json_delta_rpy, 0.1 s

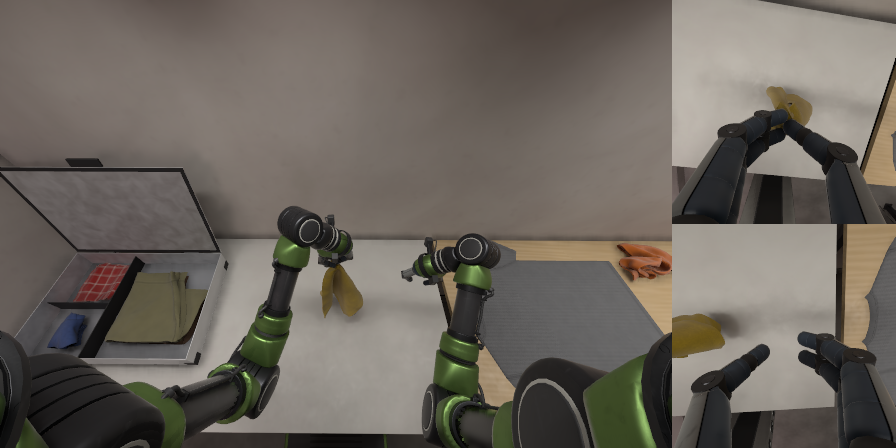R 453 -252 291, 18 0 -98, 0 -100 0, 30, tips 0 -24 145, 12 23 146, -12 23 147. L 472 4 366, 18 0 -98, 3 -100 1, 0, tips 0 8 145, 12 -5 147, -12 -5 146. Base. Head 0 52. Camera 109 -1 1003, 62 0 -79, 0 -100 0

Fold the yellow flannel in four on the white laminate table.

{"right": {"position": {"x": -0.5, "y": 2.8, "z": -4.6}, "rotation": {"roll": 0.0, "pitch": -1.9, "yaw": 0.0}, "grip": 0.39, "thumb": {"thumb_x": 0.0, "thumb_y": -3.5, "thumb_z": 0.0}, "index": {"index_x": 0.0, "index_y": 3.5, "index_z": 0.0}, "middle": {"middle_x": 0.0, "middle_y": 3.5, "middle_z": 0.0}}, "left": {"position": {"x": 7.0, "y": -5.2, "z": 1.5}}}
